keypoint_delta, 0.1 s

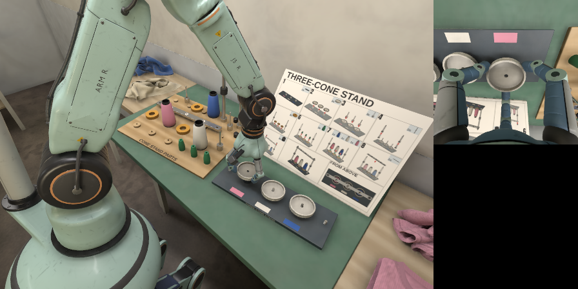R 90 555 506, 0 100 1, -38 -1 93, 62, tips 0 -39 146, 34 19 146, -35 20 146. Base. Camera 1397, -1 66 75, 100 1 0

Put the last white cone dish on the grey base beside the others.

R500500500495500514506500486t500514497i484492495m515488495 B500500500
